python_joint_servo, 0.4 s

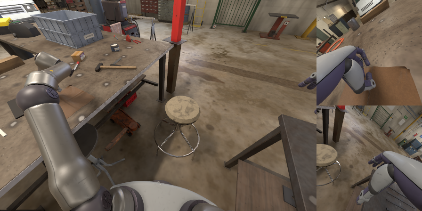R joints -14 -14 96 -40 71 33, 353 -402 279, 0 0 -100, 93 -37 0, 106, tips 16 -12 136, 28 115 137, 6 116 138, -18 116 134. L joints 30 39 57 -60 64 87, 491 738 33, 3 6 -100, 13 -99 -5, 5, tips 17 -32 113, 25 -70 114, 6 -37 98, -11 -30 88. Camera 48 11 503, 67 10 -74, 15 -99 0
right.servo_j([-0.244, -0.247, 1.679, -0.694, 1.236, 0.584])
right.gripper.move(0.106)
right.move_thumb(0.016, -0.012, 0.136)
right.move_index(0.028, 0.115, 0.137)
right.move_middle(0.006, 0.116, 0.138)
right.move_ring(-0.018, 0.116, 0.134)
left.servo_j([0.519, 0.682, 0.996, -1.041, 1.121, 1.525])
left.gripper.move(0.005)
left.move_thumb(0.017, -0.032, 0.113)
left.move_index(0.025, -0.070, 0.114)
left.move_middle(0.006, -0.037, 0.098)
left.move_ring(-0.011, -0.030, 0.088)

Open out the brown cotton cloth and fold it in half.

right.servo_j([-0.245, -0.246, 1.679, -0.695, 1.237, 0.586])
left.servo_j([0.618, 0.609, 1.054, -0.985, 1.217, 1.606])
left.move_middle(0.005, -0.036, 0.098)
left.move_ring(-0.011, -0.031, 0.089)
